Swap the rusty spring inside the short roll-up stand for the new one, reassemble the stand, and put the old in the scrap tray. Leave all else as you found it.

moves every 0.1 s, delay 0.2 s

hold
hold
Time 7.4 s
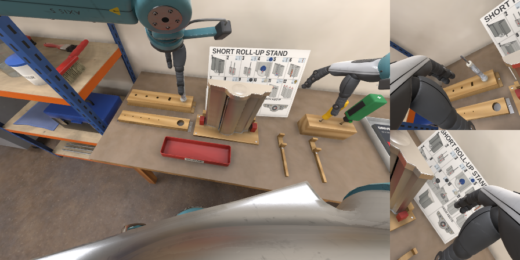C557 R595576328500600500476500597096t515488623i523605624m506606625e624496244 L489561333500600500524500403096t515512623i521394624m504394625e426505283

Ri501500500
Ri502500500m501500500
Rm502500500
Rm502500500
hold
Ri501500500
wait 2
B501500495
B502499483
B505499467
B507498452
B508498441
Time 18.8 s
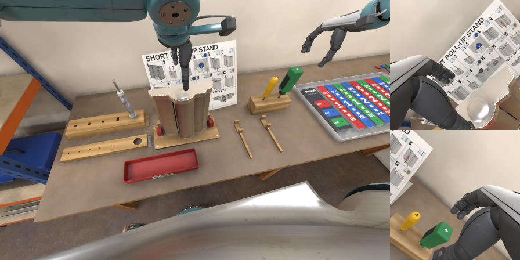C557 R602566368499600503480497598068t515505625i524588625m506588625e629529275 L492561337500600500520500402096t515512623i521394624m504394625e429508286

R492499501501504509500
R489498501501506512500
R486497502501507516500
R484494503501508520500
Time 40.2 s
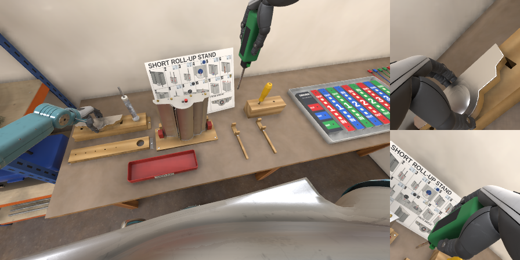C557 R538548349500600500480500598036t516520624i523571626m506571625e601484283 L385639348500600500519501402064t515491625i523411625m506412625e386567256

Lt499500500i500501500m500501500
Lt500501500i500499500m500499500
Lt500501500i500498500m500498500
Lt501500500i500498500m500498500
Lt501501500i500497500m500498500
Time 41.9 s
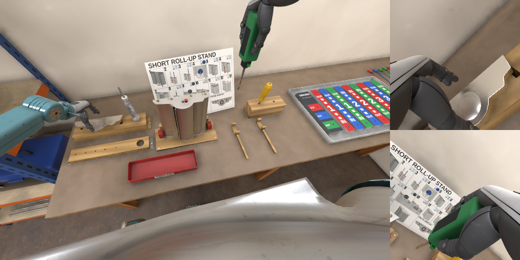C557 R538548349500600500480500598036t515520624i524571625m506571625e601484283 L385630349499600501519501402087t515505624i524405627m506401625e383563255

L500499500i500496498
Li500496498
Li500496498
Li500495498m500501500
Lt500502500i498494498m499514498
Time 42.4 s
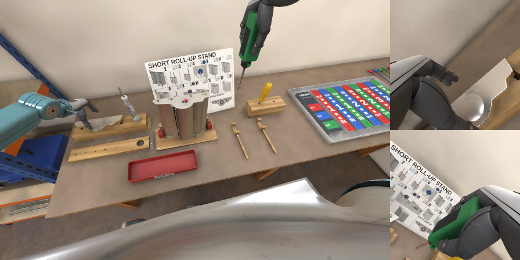C557 R538548349500600500480500598036t515520624i524571625m506571625e601484283 L385628349500600500519501402087t515505624i523404627m506401625e382561254

Lt500504500i495492498m499541483
Lt500506499i493491497m499548464
Lt500505499i494493497m501536455
Lm501515468
hold
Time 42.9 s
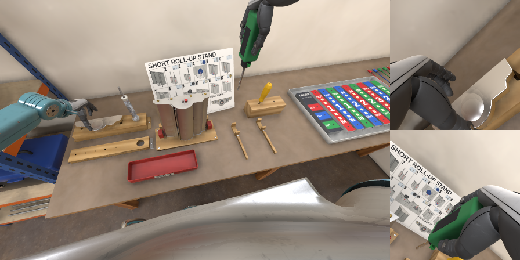C557 R538548349500600500480500598036t515520624i524571625m506571625e601484283 L385628349500600500519501402074t515509624i519398625m505441608e382561255

Lm500501495
hold
L503496497t500496501i500501500
L508490490m500500499
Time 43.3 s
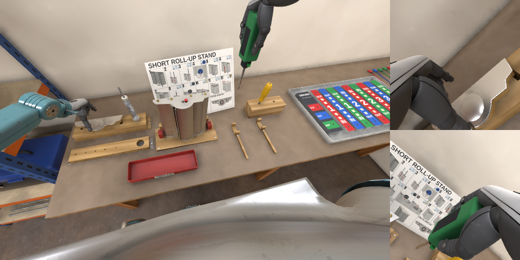C557 R538548349500600500480500598036t515520624i524571625m506571625e601484283 L385628349500600500519501402070t515512623i515398625m506456576e382561255

L514481482i500499500
L521473474
L526468469
L527466468
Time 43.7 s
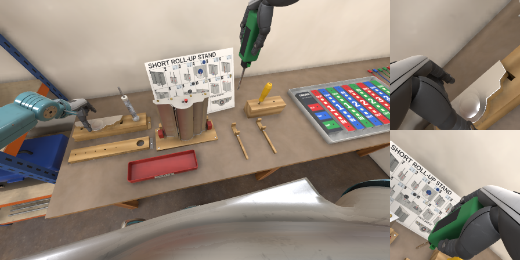C557 R538548349500600500480500598036t515520624i524571625m506571625e601484282 L389624344499600501519501402064t515508624i515402626m506456574e379559250

L528467470
L530469475
L533473483t500494500i500504500
L536476493t500489500i500509500e503494513
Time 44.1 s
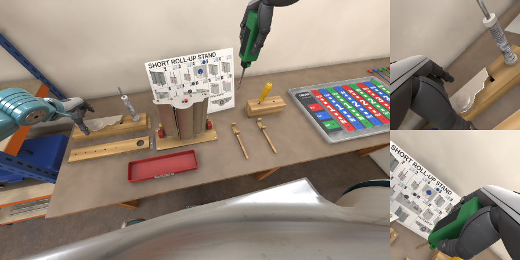C557 R538548349500600500480500598036t515520624i524571625m506571625e601484283 L400610332499600501520501402065t515508624i515399625m506456574e374554241

L539478499t500488497i500509500
L539479502t500489491i500506498
L539480504t501487483i500507490
L540480504t500490486i500511483
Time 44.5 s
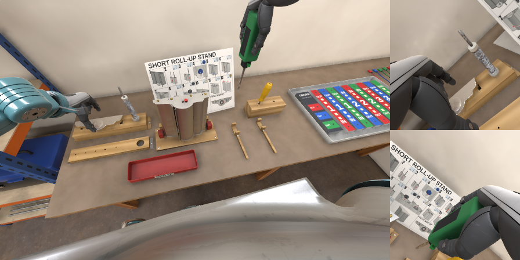C557 R538548349500600500480500598036t515520624i524571625m506571625e601484283 L415599327499600501519501402050t515498624i515409626m506456574e374552245

L540480504t501489491i501510484
L540481504500499500500t500489497i501509491e520494532
L539481504t500494498i501510497
L539480503t500497499i500505499
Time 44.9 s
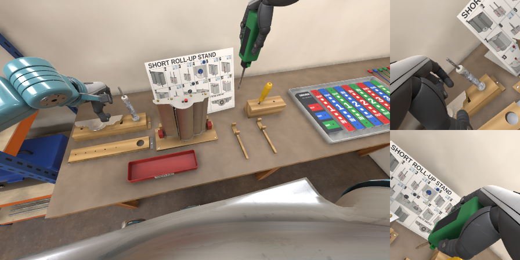C557 R538548349500600500480500598036t515520624i524571625m506571625e601484282 L432590329499600501519501402029t516483608i516421610m506456574e381552258

L539482504i501505500
L538487506i500504500
L537493507
L537498509t500497500i500502500
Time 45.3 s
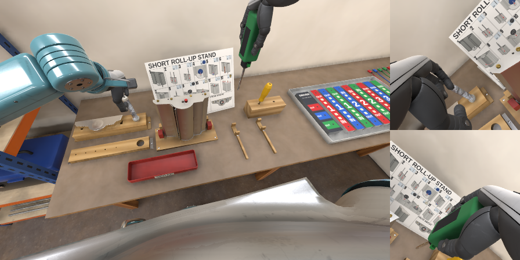C557 R538548349500600500480500598036t515520624i524571625m506571625e601484283 L449582330499600501520501402019t516477606i517430607m506456574e392549271

Rt503531491i497482495m500484494 L536502511t500499500i500502500e530497521
L536504511t501493498i501508497m500500498
L535504511500500499500t501498500i500501500m501500500
L535503511t501495499i501504499m500500499
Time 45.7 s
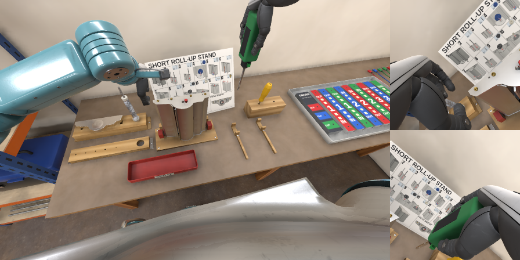C557 R538548349500600500480500598036t515520624i524571625m506571625e601484283 L465581334499600500520500402015t517475606i517433608m506457574e405548281

L534504510t500501501i499496501m500500501
L531505509
L526507507
L521508505
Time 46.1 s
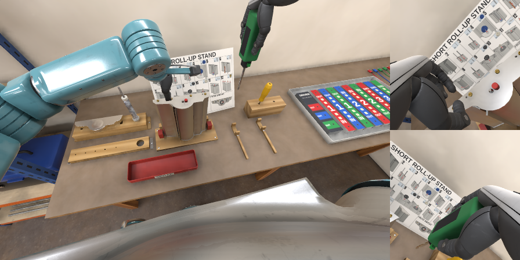C557 R538548349500600500480500598036t516520624i523571625m506571625e601484282 L481582339500600500521500402009t517470606i518437607m506457573e419548288

L517508503
L512506502e511499502
L508504501
hold
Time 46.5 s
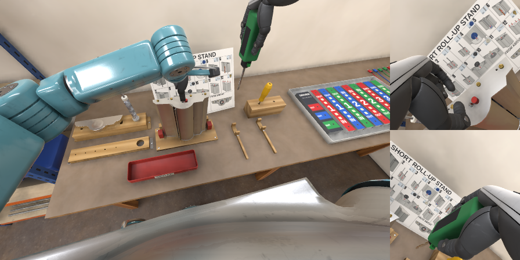C557 R538548349500600500480500598036t516520624i523571625m506571625e601484282 L490585342500600500521500402012t517472606i517433607m506457574e428549290

hold
hold
L500504500
L501509500
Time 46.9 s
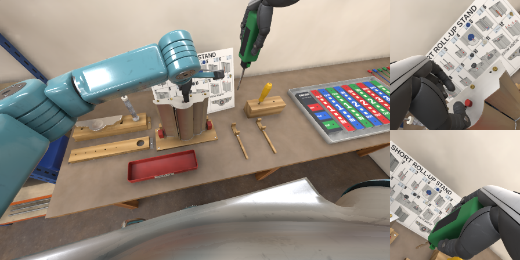C557 R538549349500600500480500598036t516520624i523571625m506571625e601484283 L492587342500600500521500402012t517472606i517433607m506457574e430549290

L501514500
L501515500
L501513500
L500511499
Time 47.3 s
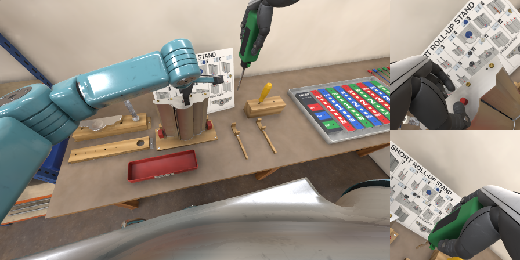C557 R538549349500600500480500598036t516520624i523571625m506571625e601484283 L493591342500600500520500402012t517472606i517433607m506457574e430551290

L500509499
L500506500
hold
hold
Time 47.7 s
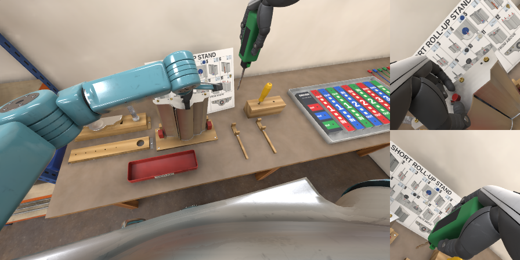C557 R538549349500600500480500598036t516520624i523571625m506571625e601484283 L493596342500600500520500402012t517472606i517433607m506457574e430554289

hold
L500500500
L500501500
hold
hold
L500501500
Rt501530491 Li500500501
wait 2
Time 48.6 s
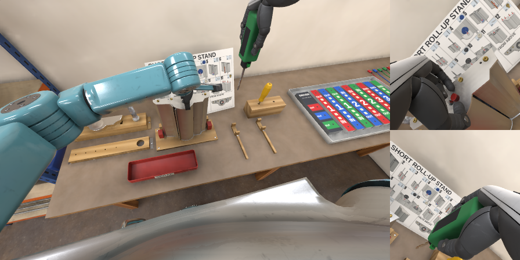C557 R538549349500600500480500598036t515520624i523571625m506571625e601484283 L493596342500600500520500402012t517472606i517433607m506457574e430555289

Lt500495500i500505500
hold
hold
L500501499i500504500
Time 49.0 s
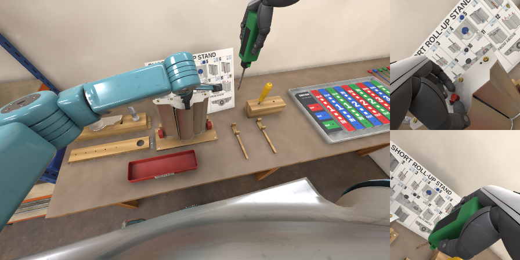C557 R538549349500600500480500598036t515520624i523571625m506571625e601484283 L493596342500600501520501402009t517470606i518436607m506457574e430555289

Li500504500
Lt500499500i500504500
Lt500497500i500504500
Li500504500
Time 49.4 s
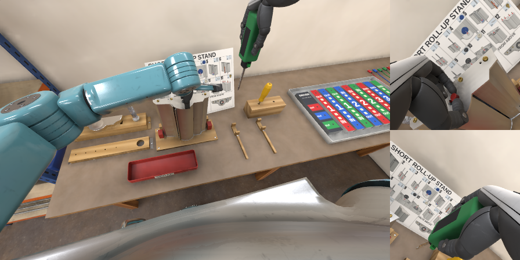C557 R538549349500600500480500598036t515520624i523571625m506571625e601484283 L493596342500600500520500402004t517467606i518440607m506457574e430555289

Lt501497500i500499500
Lt501496498i501504498
Lt502485491i503515491m500500497
Lt503477483i505523483
Lt504474481i506525480m500500497
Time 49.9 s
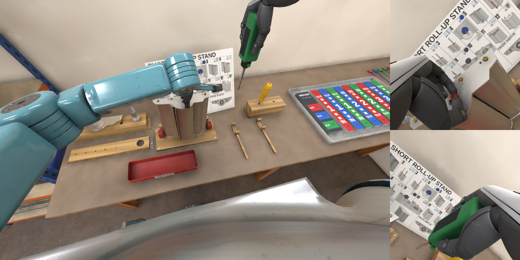C557 R538549349500600500480500598036t515520624i523571625m506571625e601484283 L493596342500600501520501402000t518464606i519441607m506457574e430555289

Lt504473480i506526480m500500497
Lm500500497
L500501500i506526479m500500497
L500499500m500500497
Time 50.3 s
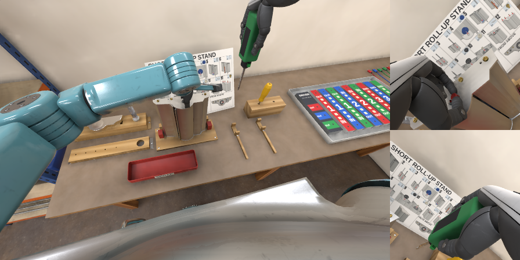C557 R538549349500600500480500598036t515520624i523571625m506571625e601484283 L493596342500600501520501402000t518464606i518442608m506457569e430555289

L500497500
L500495500t504475480i506526479m500500497
L500493500t503478484i505523483m500500497
L500491499t503477482i505523481
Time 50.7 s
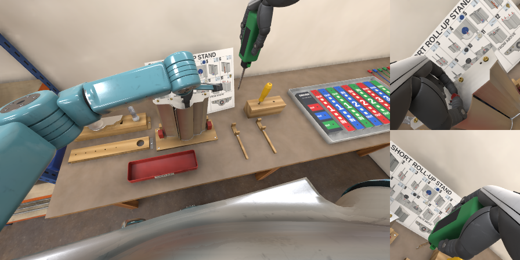C557 R538549349500600500480500598036t515520624i523571625m506571625e601484282 L493596342500600500520500402000t518464607i519442608m506457566e430554289

L500490499t503474479i506525478m500499498
Lt503473478i506526477
L500497499m500499499
hold
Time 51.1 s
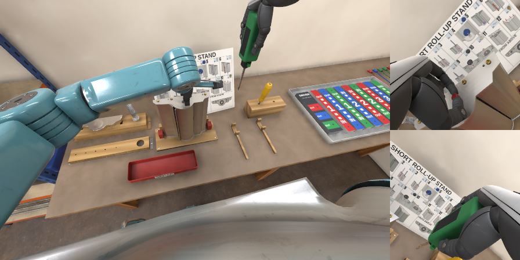C557 R538548349500600500480500598036t515520624i523571625m506571625e601484283 L493593342500600501521501402000t518464607i519442609m506456563e430554290

hold
hold
L500497499t503476481i506524480
L500495499t502480485i504521484
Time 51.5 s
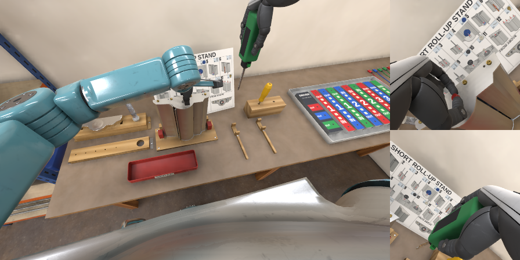C557 R538549349500600500480500598036t515520624i523571625m506571625e601484282 L493593342500600500521500402000t518464607i519442609m506455562e430553290

Rt503530491 L499491499t502483488i504518487m500499499
L496487499t501487491i503514490m500499498
L489485497t500492494i502511492m500499497e489490500
L481484495t500495497i502507495m500499499
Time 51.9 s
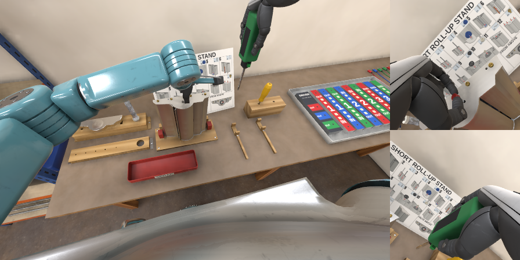C557 R538549349500600500480500598036t515520624i523571625m506571625e601484283 L493590342500600500520500402001t518464607i518442609m506455562e430552290

L471485493m500500501
L463487490i501506496
L455490488m500501502
L449495486e454498480
